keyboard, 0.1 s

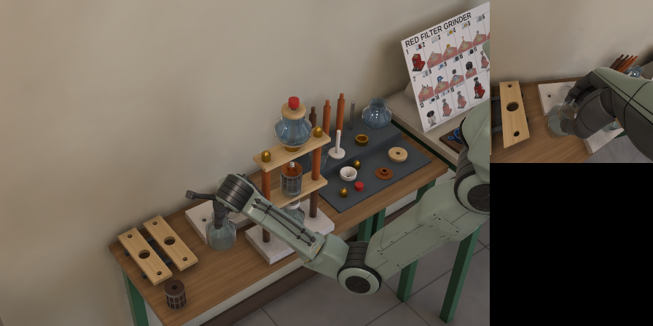R -95 1356 1255, -21 98 4, 18 0 98, 35, tips 19 29 149, 31 83 150, 8 84 150, -13 49 72. Base. Camera 1509, -2 68 73, 100 2 0

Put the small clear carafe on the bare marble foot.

> a7 r1 w15 e4 x15 ring 0 0 -1
